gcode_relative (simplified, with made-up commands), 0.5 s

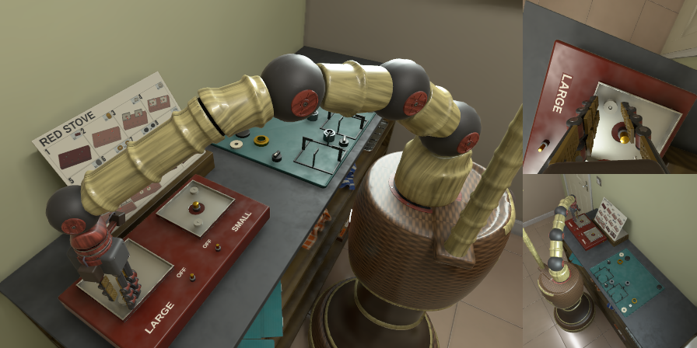R 658 493 107, 0 0 -100, 99 17 0, 37. Base. Camera 234 768 816, 24 -70 -67, -95 -31 -2

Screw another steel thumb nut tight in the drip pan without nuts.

G91 G1 X0.1 Y-0.1 Z-0.2 A-0.2 B0.1 C60.7 S31.5
